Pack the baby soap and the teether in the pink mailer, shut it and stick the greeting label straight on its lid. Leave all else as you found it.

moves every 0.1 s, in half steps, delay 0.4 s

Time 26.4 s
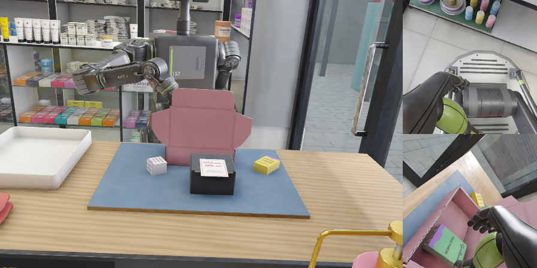C521 R490598513506597476600495502068t515505624i521588625m504588626r488588622l473590609e398570553 L502706646428566521454432557096t515512623i521394624m504394625r487393622l472395602e522612713

L551416445486516498500
L551416445488518498500
L551416443487518496500
L551418443485516496500
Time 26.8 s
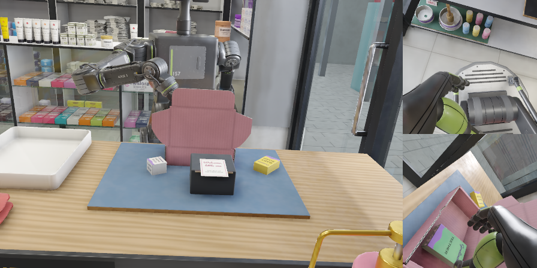C521 R490598513506597476600495502068t515505624i521588625m504588626r488588622l473590609e398569553 L513690635433571522458440568096t515512623i521394624m504394625r487393622l472395602e535612713

L553418442486516498500
L551418445486518498500
L551418443487518496500
L551420443487516496500
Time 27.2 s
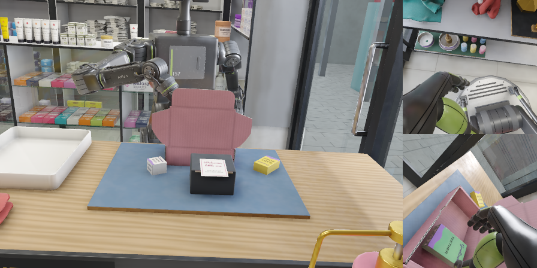C521 R490598513506597476600495502068t515505624i521588625m504588626r488588622l473590609e398569553 L524672623438575523465448578096t515512623i521394624m504394625r487393622l472395602e549613708

L551420441487516496500
L551420441485518496500
L551422441485518496500
L551424441487518496500
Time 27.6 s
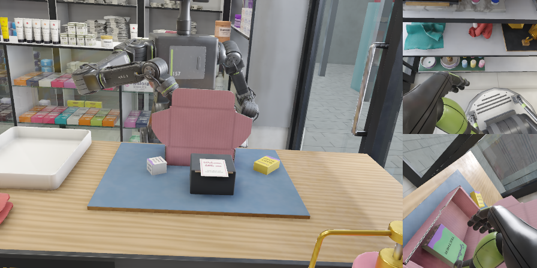C521 R490598513506597476600495502068t515505624i521588625m504588626r488588622l473590609e398569553 L535657612443579523473456586096t515512623i521394624m504394625r487393622l472395602e560614701

L550424437487518494500e550490421
L550424435485518494500e544488419
L550426433485518494500
L547430429487518494500
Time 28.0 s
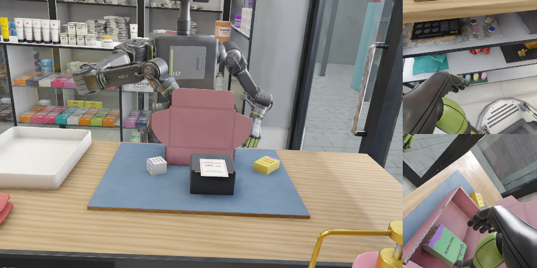C521 R491598513505597476600495502068t515505624i521588625m504588626r488588622l473590609e398569553 L547638598449583521485467593096t515512623i521394624m504394625r487393622l472395602e577613683

L542434424487518494500
R498498502 L535436417485520492500
L526440410483522490500
L518444405483524490500
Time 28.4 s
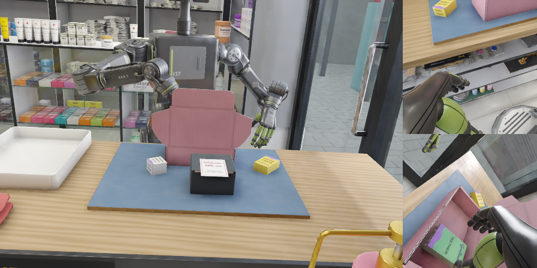C521 R491598513505597476600495502068t515505624i521588625m504588626r488588622l473590609e398570553 L558624585455587520495476597096t515512623i521394624m504394625r487393622l472395602e585611670

L507450402481526490500
L499456399480526489500
L490462396480526487500
L482468395480526487500
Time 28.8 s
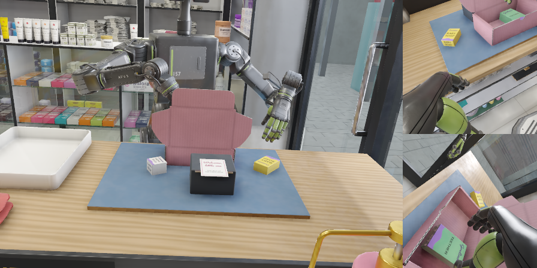C521 R491598513505597476600495502068t515505624i521588625m504588626r488588622l473590609e398569553 L565611566464592517510486599096t515512623i521394624m504394625r487393622l472395602e591604649

L476474394480526489500
L472478395480526489500
L468482395480526487500
L466486396480526487500
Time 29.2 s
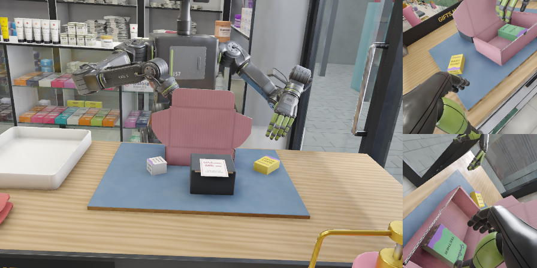C521 R491598513505597476600495502068t515505624i521588625m504588626r488588622l473590609e398569553 L565602544475596511529497596096t515512623i521394624m504394625r487393622l472395602e589597628

L468494395480526489500
L470504399480526489500
L476520423485520490500
L483530450489512493500
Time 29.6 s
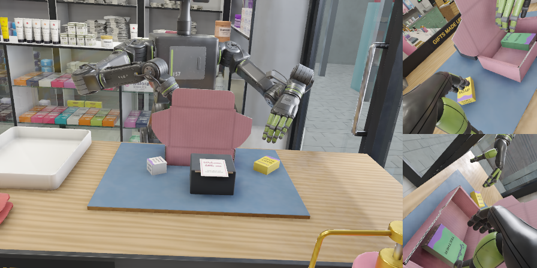C521 R491598513505597476600495502068t515505624i521588625m504588626r488588622l473590609e398569553 L559598518487599501550506586096t515512623i521394624m504394625r487393622l472395602e578585604

L493524479
L497508496
L500500502498500500500
hold
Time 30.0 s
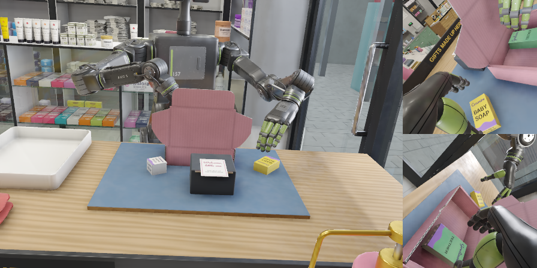C521 R490598513506597476600495502068t515505624i521588625m504588626r488588622l473590609e398569553 L554601500493600493564509577096t515512623i521394624m504394625r487393622l472395602e567575592

hold
L499498504
hold
L501508504t500496501i500505501m500505500r500505500l500503502
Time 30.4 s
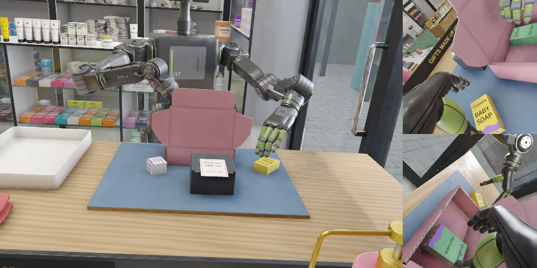C521 R490598513506597476600495502068t515505624i521588625m504588626r488588622l473590609e398569553 L554603499494599492564510576096t515512623i521394624m504394625r487393622l472395602e566575592

L503524504
L504538503i500507501m500505500r500505500l500503502
L504542503t500493500i500506500m500505500r500505500l500504502
L503538504i500505500m500505500r500505500
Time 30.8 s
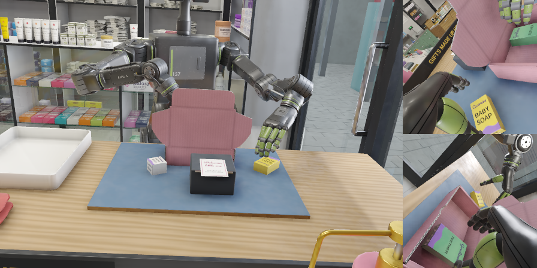C521 R490598513506597476600495502068t515505624i521588625m504588626r488588622l473590609e398569553 L554603499494599492564510576096t515511623i521396625m504395625r487394622l472396603e566575592

L501530504t500495500i500504500m500505500r500505500l500503501
L499518504t500494500i500505500m500505500r500505500
Lt500494500i500505500m500505500r500505500l501500500
L500500502t500494500i500505500m500505500r500505500l501509504
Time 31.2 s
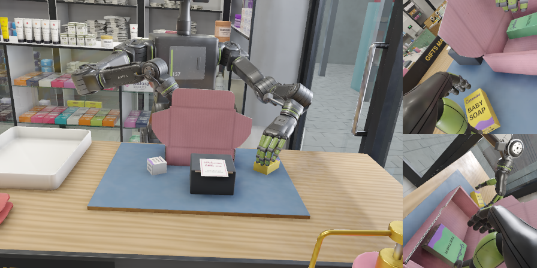C521 R490598513506597476600495502068t515505624i521588625m504588626r488588622l473590609e398569553 L555611499493599492564510576087t515505624i521404625m504401625r488401622l472401605e566578593

Lt500499500i500499500m500505500r500505500l501515504
Lt499497500i500501500m499500500r500506500l500505502
Lt500491501i500504500m500501500r500504500l500501500
Lt500484501i500507501m500502500r500501500
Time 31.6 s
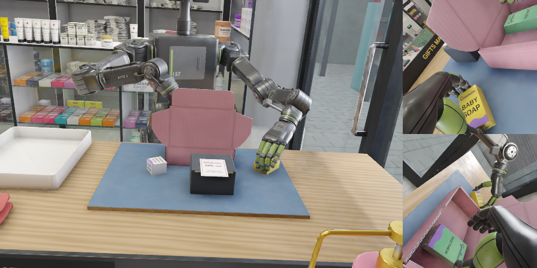C521 R490598513506597476600495502068t515505624i521588625m504588626r488588622l473590609e398569553 L555615499493599492564510576076t515499624i521408625m504407625r488407622l472402606e565580593

Lt500481501i500508501m500503500r500501500
Lt500483500m500504500
hold
Li499509500r501502500
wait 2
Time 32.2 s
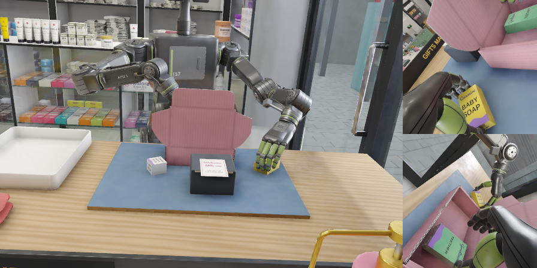C521 R490598513506597476600495502068t515505624i521588625m504588626r488588622l473590609e398569553 L555615499494599492564510576074t516497625i521409625m504408625r487410621l473412609e565580593

hold
hold
L499496506
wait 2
L501496504
hold
R497496504500502498500t500507500i500494500m500494500r500494500l500495500 L501490504
R473482512503512492500t500513500i500488500m500488500r500488500l500488500 L499462508500498500500
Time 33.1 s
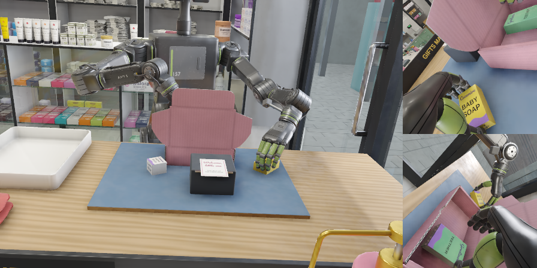C521 R490598513506597476600495502068t515505624i521588625m504588626r488588622l473590609e398569553 L555615499494599492564510576074t516497625i521409625m504408625r487410621l473412609e565580593

R448466517506524485500i500488500m500488500r500488500l500488500 L500430514498494500500
R436458517510532483500t500511500i500488500m500487500r500488500l500489500 L501406526496486501500
R435458515511534480500t500510500i500495500m500494500r500495500l500495500 L503398538496478503500
R439460508511532480500t500504500i500494500m500494500r500495500l500495500 L502402548497472504500
R440462502512532482500t500503500r500497500l500497500 L497410555494468503500
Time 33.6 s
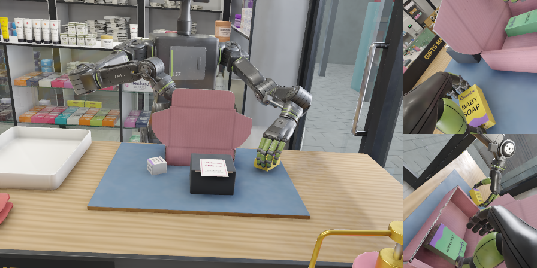C521 R487596514508597477599491496051t515514624i521579626m504580626r488580622l473581609e395569554 L555610500493599492563510577074t516497625i521409625m504408625r487410621l473412609e566580594

R443464494512532482500m500498499 L481432553494466503500
R444468489512532482500t500507499i500496499m500497499 L460454546496470503500
R443470483514532482500t500502500i500499500m500500499 L432486537500474502500
R444470475514532482500 L415510530500476502500
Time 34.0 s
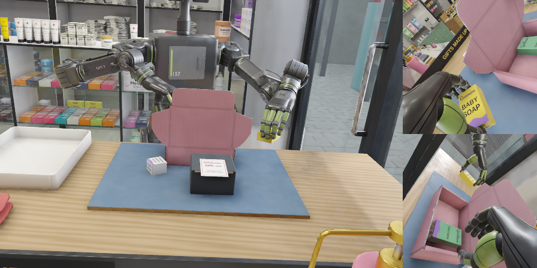C521 R473588516517597482593478471032t515523624i521570626m504570626r488571622l473573609e380568562 L555590508494599487548514586074t516497625i521409625m504408625r487410621l473412609e573581599

R448474473514532482500i500502500m500501500 L402528521502478502500t499484500
R454476474514532482500i500501500 L399534514504478501500
R458476475514532482500 L398538506506474501500e450510474
R462476475514532482500 L402540503508472501500e462488471
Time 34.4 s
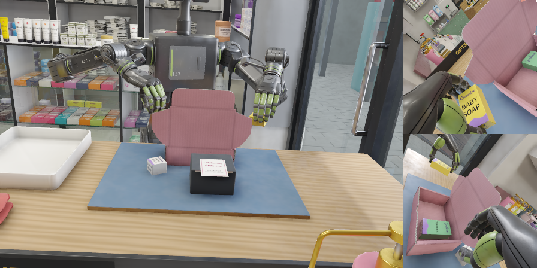C521 R461581513526596486580471447025t515527624i521567625m504568625r488569622l473571609e370565571 L545583516496598483528517594074t516497625i521409625m504408625r487410621l473412609e576586603

R465478478514532484500 L417534499508476499500e466478470
R467480480516530484500 L435526499508480499500e460486473
R469480482516530482500 L464514499e470496484
R469482482514532482500 L488502502502496502500e489500495
